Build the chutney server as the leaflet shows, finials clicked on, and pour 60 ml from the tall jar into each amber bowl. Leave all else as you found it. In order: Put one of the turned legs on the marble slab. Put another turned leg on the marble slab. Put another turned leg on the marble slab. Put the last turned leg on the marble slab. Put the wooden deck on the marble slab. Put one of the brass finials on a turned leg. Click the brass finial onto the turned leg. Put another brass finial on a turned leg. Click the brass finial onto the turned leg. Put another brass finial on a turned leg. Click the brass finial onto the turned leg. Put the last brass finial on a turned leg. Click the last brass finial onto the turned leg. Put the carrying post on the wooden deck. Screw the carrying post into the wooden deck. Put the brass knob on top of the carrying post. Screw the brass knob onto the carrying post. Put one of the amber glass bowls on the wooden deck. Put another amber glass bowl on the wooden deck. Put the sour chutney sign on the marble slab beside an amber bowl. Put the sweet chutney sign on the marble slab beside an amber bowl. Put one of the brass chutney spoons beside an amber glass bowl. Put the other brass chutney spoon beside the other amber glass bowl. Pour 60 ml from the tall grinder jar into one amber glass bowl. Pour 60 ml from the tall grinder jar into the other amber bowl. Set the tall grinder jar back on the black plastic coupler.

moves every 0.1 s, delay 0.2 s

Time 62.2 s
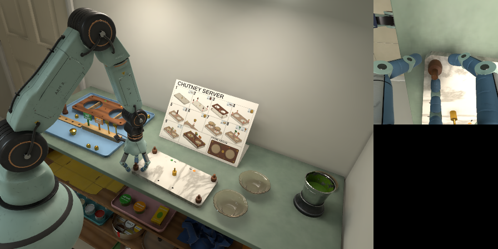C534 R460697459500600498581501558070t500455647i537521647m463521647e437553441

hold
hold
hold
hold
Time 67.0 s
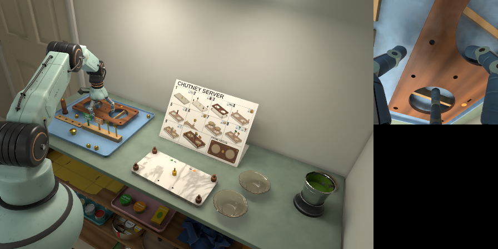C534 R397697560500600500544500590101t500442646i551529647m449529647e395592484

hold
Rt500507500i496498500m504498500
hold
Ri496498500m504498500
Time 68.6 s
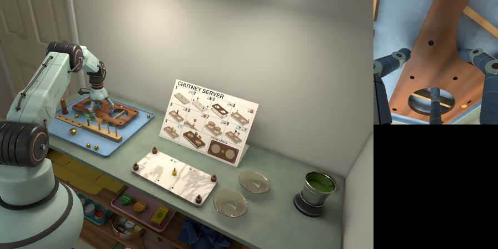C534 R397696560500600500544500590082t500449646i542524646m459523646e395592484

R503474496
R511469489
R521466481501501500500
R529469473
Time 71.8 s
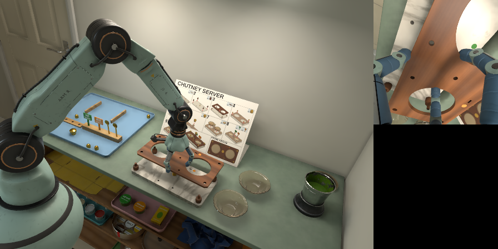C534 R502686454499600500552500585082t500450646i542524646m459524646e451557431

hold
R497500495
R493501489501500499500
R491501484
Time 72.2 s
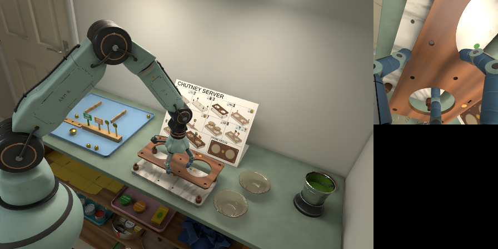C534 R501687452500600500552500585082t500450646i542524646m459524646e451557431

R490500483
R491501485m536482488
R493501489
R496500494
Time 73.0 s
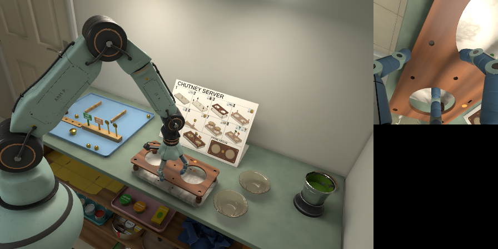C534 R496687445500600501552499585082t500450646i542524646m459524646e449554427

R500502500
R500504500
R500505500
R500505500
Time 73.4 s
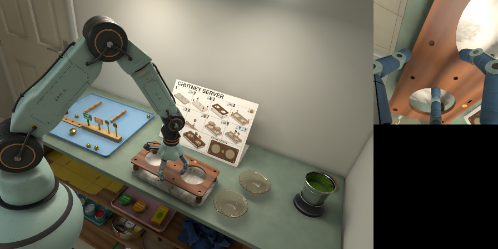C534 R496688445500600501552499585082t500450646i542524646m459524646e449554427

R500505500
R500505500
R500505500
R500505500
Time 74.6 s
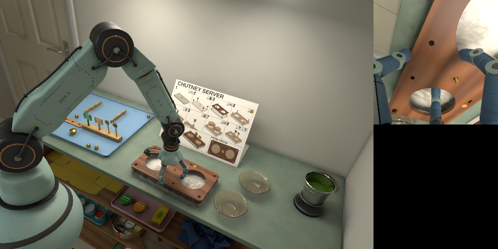C534 R496694445501600501552499585082t500450646i542524646m459524646e453558429

R500499500
hold
R500500500
hold
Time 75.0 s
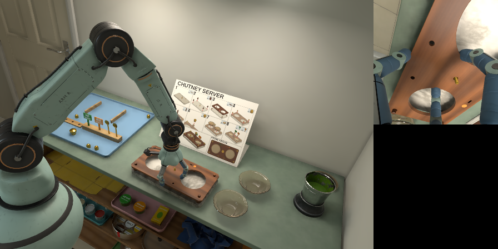C534 R496694445500600501552499585082t500450646i542525646m459524646e452558429

Rt500524496i467483490m533483490
Rt500511499i484492498m516492498
Rt500499500i501500500m499500500
Rt500497500i502501500m498501500
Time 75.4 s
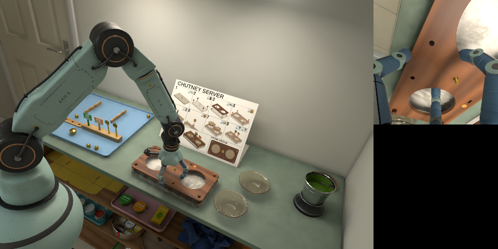C534 R496694445501600501552499585083t500450646i542525647m458524647e453558429

Rt500496500i504502500m497502500
Rt500490500i509505500m490506500
Ri509505500m490506500
Rt500495500i506503500m493504500
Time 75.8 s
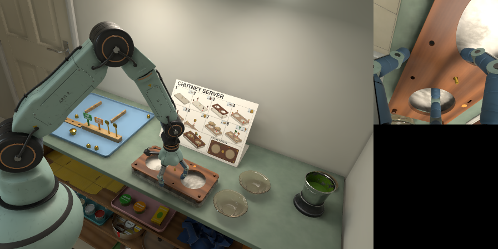C534 R496694445501600501552499585092t500445646i546527647m454527647e452558429

Ri502501500m498501500
hold
hold
R500496500
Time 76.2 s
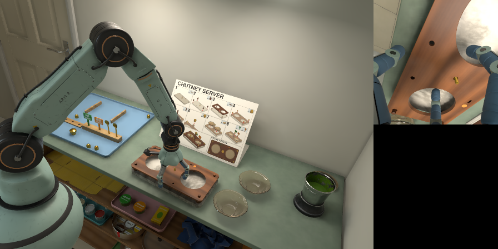C534 R496694445501600501552499585105t500440646i552530647m448530647e453558429

R500489500
R500485500
R500484500
R500489500
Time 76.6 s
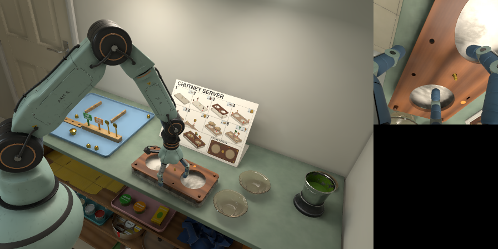C534 R496689445501600501552499585105t500440646i552530647m448530647e450555428

hold
hold
R496493504t500504501i498499500m502499500
R490485508500498500500t500514501i490494500m510494500
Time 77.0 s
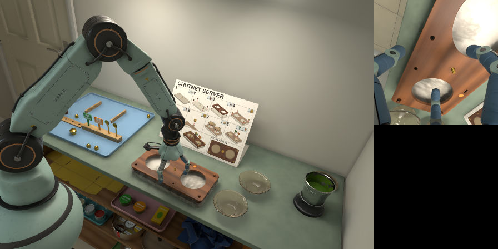C534 R496687445501600501552499585105t500440646i552530647m448530647e449554427

R479482516500496500500t500513500
R470482524500495500500t500509500i490494500m510494500
R464483530500492500500i490494500m510494500
R460486532500489500500t500502500i490494500m510494500
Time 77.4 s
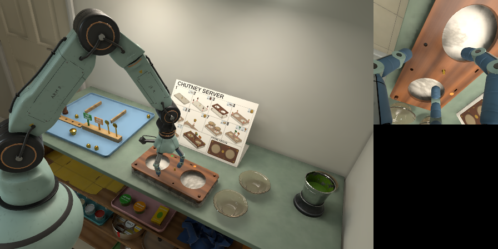C534 R486679453501600501546499589080t500453647i542524647m458524647e441548428

R458489532500488500500t500511500i490494500m510494500
R459491532500488501500t500512500i489494500m511494500
R459492533500488501500t500512500i489494500m511494500
R459493533500488501500t500513500i489494500m511494500
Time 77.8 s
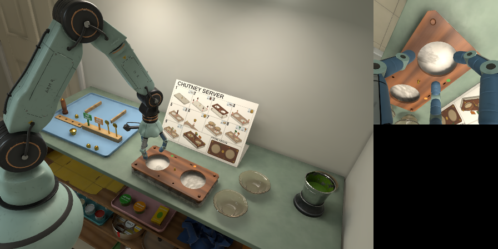C534 R471675466501600501532499595059t500461647i532518647m468519647e429544433

R458494533500488501500t500513500i490494500m510494500
R458495533500488501500t500511500i495497500m505497500
R459496533500488500500i496498500m504497500
R459496533501488500500t500504499i495497498m506497498
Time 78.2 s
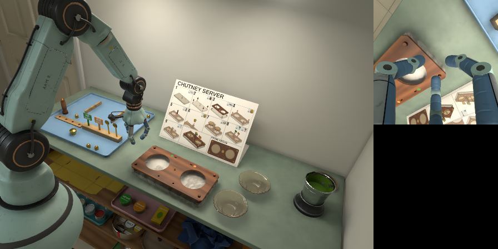C534 R451672483501600500512500599031t500477647i520512647m480512647e420542437

R459497534501488501500t500501500i498499500m502499500
R459498533500488501500
R459499533500488501500
R458499533501488501500
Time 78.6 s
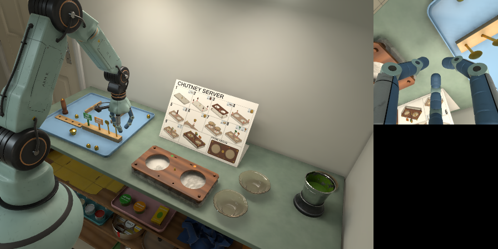C534 R433671498501600500494500600026t500478647i518511647m482510647e413543443

R458500533501488501500
R459501533500488501500
R459502533500488500500
R458503534500487500500
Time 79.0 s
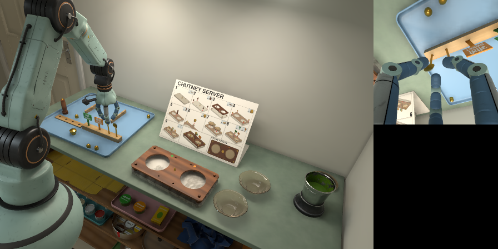C534 R418671511500600500478500598026t500478647i518511647m482511647e406547451

R458504533500488501500
R459504533501488501500
R458506533501488501500
R459507532501488501500
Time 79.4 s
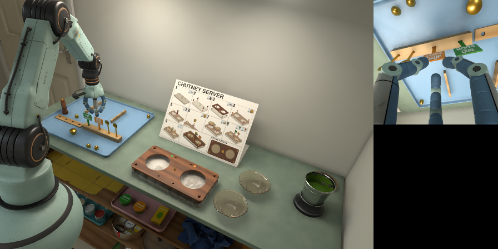C534 R398673528500600500458500591026t500478647i518511647m482511647e398553460

R459509533500488500500
R459512533500488500500
R460516532501488501500
R462519530501488501500
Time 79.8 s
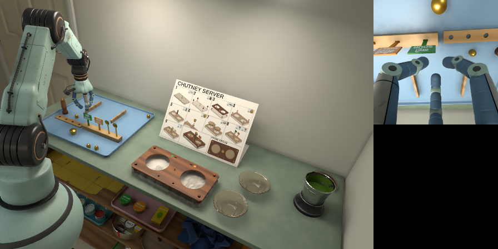C534 R380677542500600499443501582026t500478647i518511647m482511647e389564470

R467524526501491500500
R474528521501494500500
R484526513
R493520506501498501500
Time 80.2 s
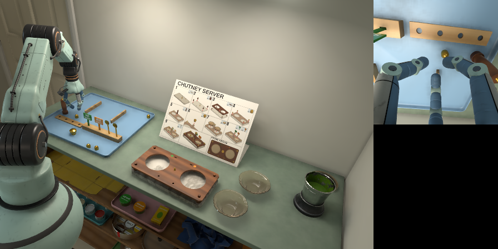C534 R368688553500600500433501574026t500478647i518511647m482511647e381580479

R498510502
hold
R500501500500500500500
hold
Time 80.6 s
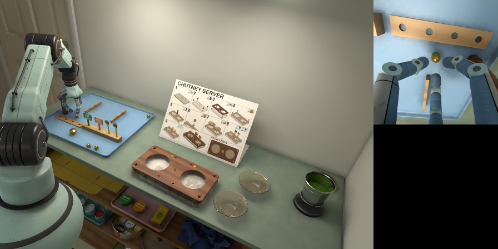C534 R366692554500600500432499573026t500478647i518511647m482511647e380584481

hold
R500508500
R500516500
R501518500
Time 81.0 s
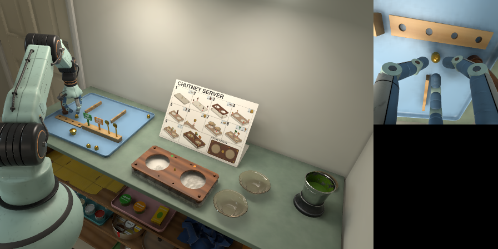C534 R366695554500600500432500573026t500478647i518511647m482511647e380585481

R501516500
R500510500
hold
hold
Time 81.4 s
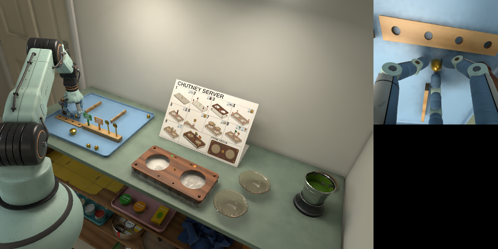C534 R367700554500600500432500573026t500478647i518511647m482511647e379589483

hold
Rt500506500i495497500m505497500
hold
Rt500506500i495497500
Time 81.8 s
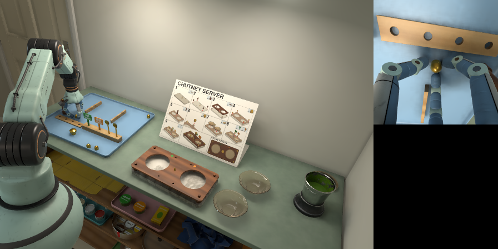C534 R367700554500600500432500573025t500479647i518510647m482510647e379589483

Rt500506500i495497500m505497500
Rt500501499i499499499m503498499
Rt500506497i492495496m508495496
Rt500512493i485491490m515491490
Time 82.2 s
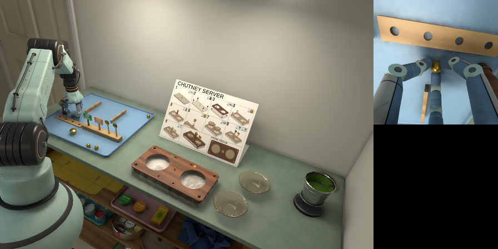C534 R367700554500600500432500573016t500484648i514508648m487508648e379589483

Rt500514492i482490489m516490489
R500495499t500511494i486492492m513493492
R501486499500501500500t500511495
R505473496500503500500
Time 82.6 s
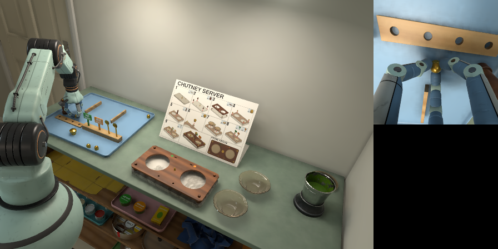C534 R367699554500600500432500574013t500485646i513508646m488507646e379589482

R511462490500505500500
R518459482500507500500
R526463475500509500500i486491492
R533469470499511500500
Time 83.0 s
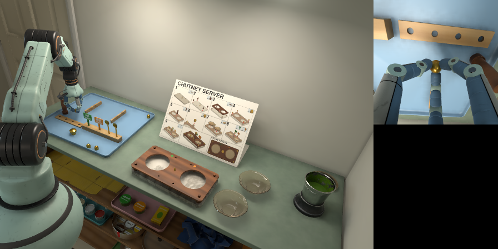C534 R371685549500600501437499578013t500485646i513508646m488507646e382575477

R537475466499512500500t500513494i484490490m515491491
R538481464499512500500t500514493i482489489m517490490
R538486464499511499500t500515492i481488488m518490489
R539489463499511499500
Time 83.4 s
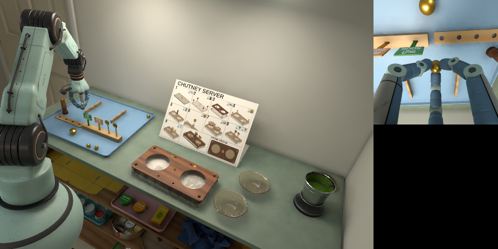C534 R386674535499600501452499587013t500485646i513508646m488507646e391559465

R540492463499511500500
R540495463499511500500
R540497462499511500500
R540498462499512499500
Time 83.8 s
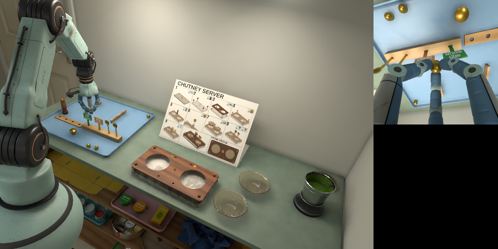C534 R402670518500600501467499594013t500486646i513508646m488507646e399549454

R540499463499512499500
R541500463500511500500
R540502462500511500500
R540504462499511499500
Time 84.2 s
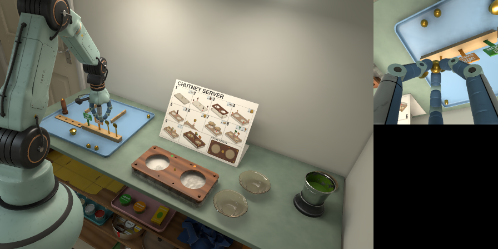C534 R419670501500600501483499599013t500486646i513508646m488507646e406543444

R539505463499511499500
R540506463499512500500
R540507463499511500500
R539509463500511499500
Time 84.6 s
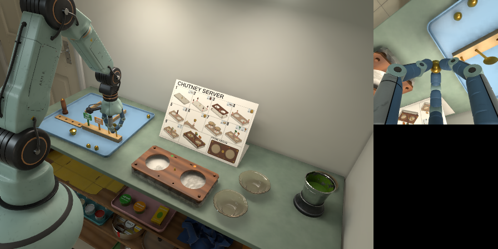C534 R438672482499600500503500600013t500486646i513508646m488507646e413540437

R539510463500511499500
R538512464499510499500
R536515467499508499500
R528515474499506500500
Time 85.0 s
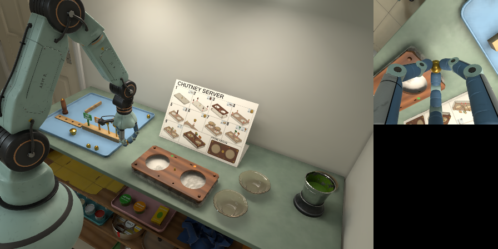C534 R455677466500600500518500598013t500486646i513508646m488507646e421540433

R518514483500504500500
R509510491t500512494i484489490m515491491
R504505497t500510495i487491492m512493493
R501501500499500499500
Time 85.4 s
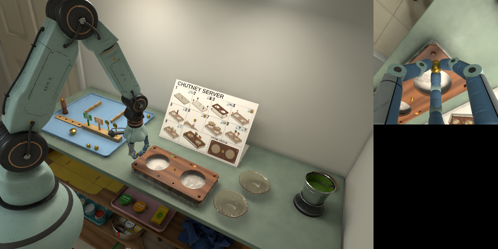C534 R461682459499600501523499597013t500485646i513508646m488507646e429543433

hold
hold
hold
R499501500
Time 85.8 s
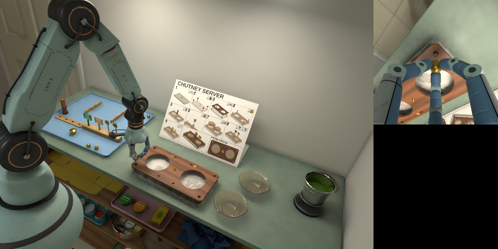C534 R462682459500600500523500597013t500485646i513507646m488507646e429544433

R499504500
R498505499
R498505499
R498505499
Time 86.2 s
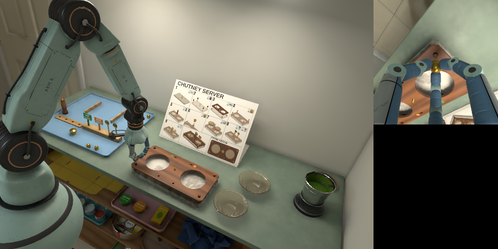C534 R461684459500600500523500597013t500485646i513507646m488507646e429544434

R498506499
R498506500
R499506500
R499505500
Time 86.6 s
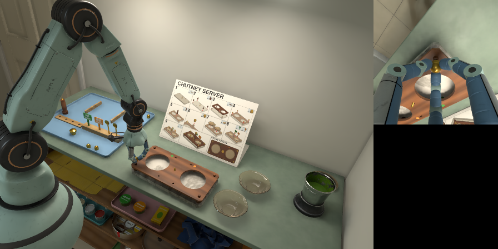C534 R460686459500600500523500597013t500485646i513507646m488507646e430545435

R499505499
R500506499
R500506500
R500505501
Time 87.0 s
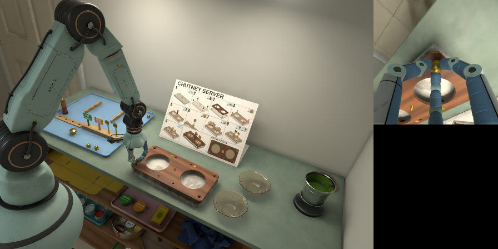C534 R460688459500600500523500597013t500485646i513507646m488507646e432547436

R500505500
hold
hold
R500500500t500513494i485489490m515492491
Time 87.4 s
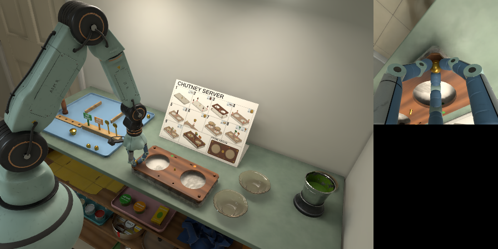C534 R460690459500600500523500597013t500485646i513507646m488507646e433548437

hold
hold
hold
hold
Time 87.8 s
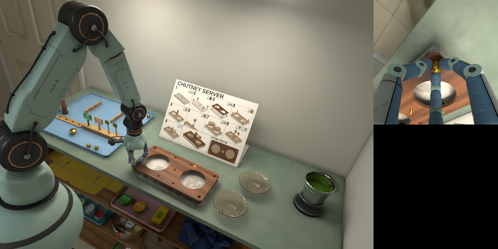C534 R460690459500600500523500597013t500485646i513507646m488507646e433548437

hold
Rt500507497i492494496m508496496
Rt500501500i499500500m501500500
Rt500498500i502501500m498501500
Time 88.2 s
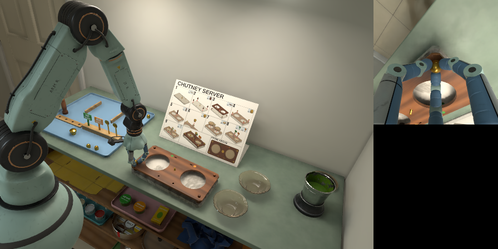C534 R460690459500600500523500597013t500485646i513507646m488507646e433548437

Rt500496500i503502500m497502500
hold
hold
Rm498501500
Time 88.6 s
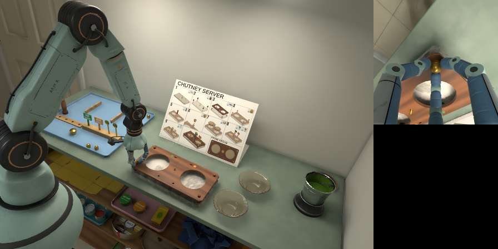C534 R460690459500600500523500597021t500481647i516509647m485509646e433548437

hold
R500496500
R500489500
R500488500i501501500m499500500
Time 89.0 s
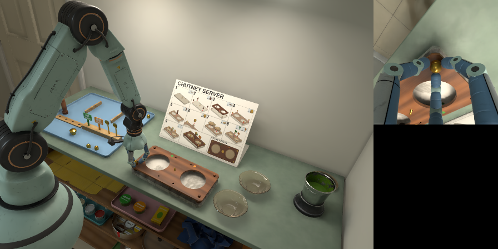C534 R460689459500600500523500597022t500481647i517509647m484510646e432547437

R500493500
hold
hold
hold
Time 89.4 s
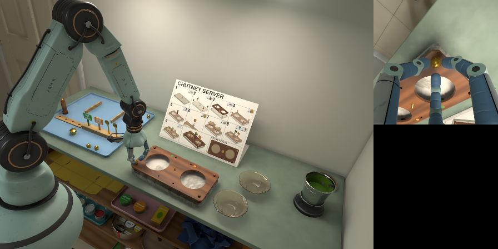C534 R460686459500600500523500597023t500481647i517510647m483510646e430545435

R500501500t500505500i495497500m504498500
R500502500
R500502500t500505500
Rt500505500i495497500m504498500
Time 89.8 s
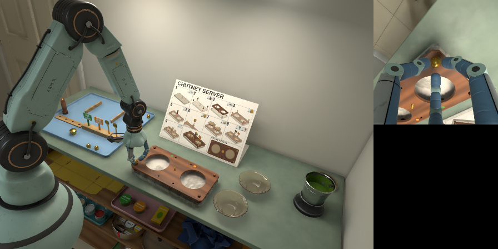C534 R460687459500600500523500597016t500485647i514508647m486508646e431546435

R500502500t500505500i495497500m504498500
R500503500t500505500i495497500m504498500
R500505500i495497500m504498500
R500509500t500499500i499500499m504497500
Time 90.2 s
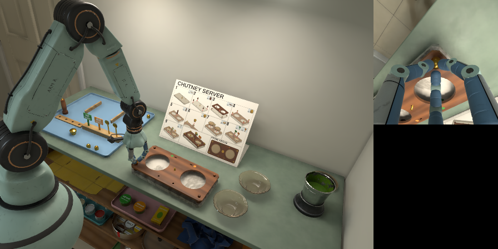C534 R460687459500600500523500597007t500489647i510506647m489506647e431546436

R500513500t500507497i491494495m507496496
R500516500
R500518500i491495496
R500520500
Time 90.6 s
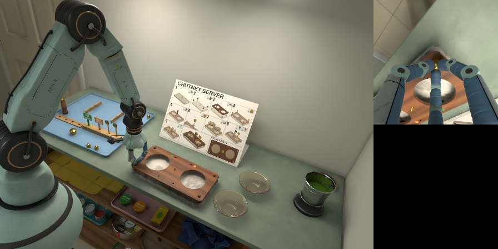C534 R460689459501600500523500597007t500490646i509506646m490506646e432547437

hold
hold
R501513501
R501506501
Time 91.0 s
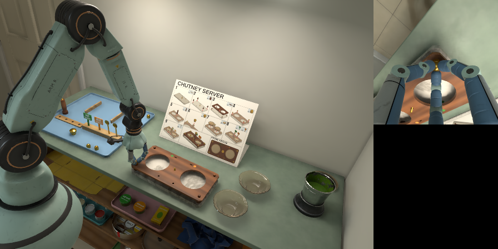C534 R460689458501600500523500597007t500490646i509507646m489507645e432547437

R501500501
R501497501
R500497501
hold
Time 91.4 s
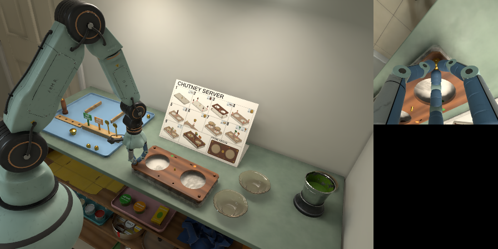C534 R460688459500600500523500597006t500490647i509506647m490506646e431546436

hold
hold
R501495500t500502498i496497497m503498498
R499489500t500496500i502500499m498501500
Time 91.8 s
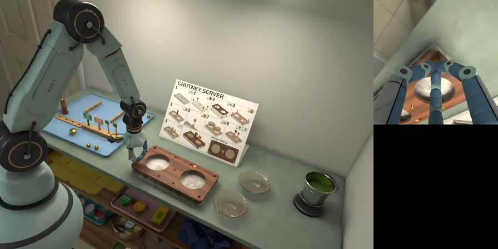C534 R460687459500600500523500597000t500493646i507505646m492505645e431546436

R493486503501498500500t500489501i509504501m492504502
R484487508500496500500t500488501i511506501m490506502
R473490515500491500500
R463494521500486500500
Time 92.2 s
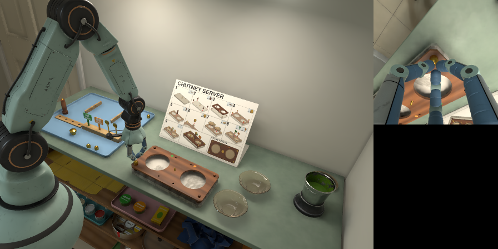C534 R457682460500600500520500598014t500484646i512507646m487507646e426542433

R457498524500483500500
R456500524500482501500
R456501524500482501500
R456503524500482501500
